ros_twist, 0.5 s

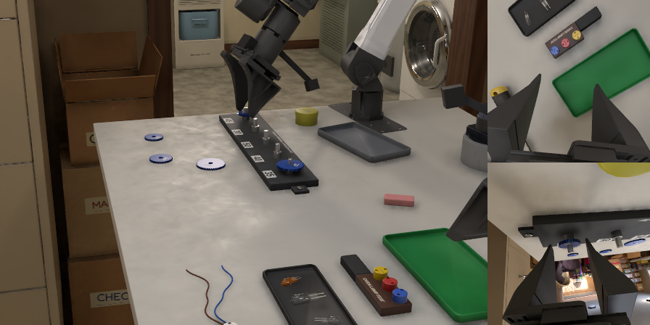R 302 -349 33, 63 6 -77, -10 100 0, 46. L 341 331 102, 39 -23 -89, -78 -60 -19, 75. Camera 867 911 467, -38 -85 -37, -92 40 1

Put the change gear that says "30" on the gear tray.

right_twist: {linear: {x: 0.000, y: 0.003, z: 0.003}, angular: {x: 0.01, y: 0.00, z: 0.01}}
right_gripper: {position: 0.019}
left_twist: {linear: {x: 0.000, y: 0.000, z: 0.000}, angular: {x: 0.00, y: 0.00, z: 0.00}}
left_gripper: {position: 0.075}
